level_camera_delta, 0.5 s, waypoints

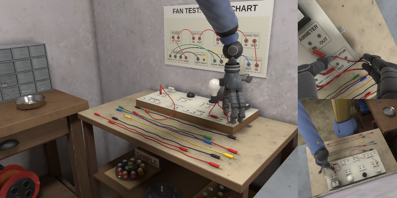R 324 419 1005, 1 100 -8, 8 -8 -99, 90, tips 0 -57 176, 15 55 178, -15 55 178. Base. Camera 496, -1 32 95, 100 4 0

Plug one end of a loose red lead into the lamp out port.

R500512499500500500501t500499500i500501500m500500500 B500500500
